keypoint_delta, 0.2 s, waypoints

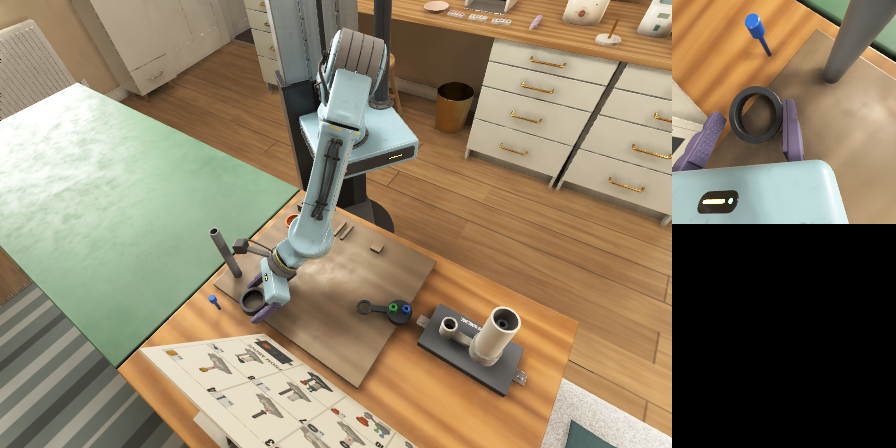R -235 669 383, -74 64 -19, -25 1 97, 72. Camera 701, -6 77 63, 100 8 0

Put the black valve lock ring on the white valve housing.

R501500501488500542510499455
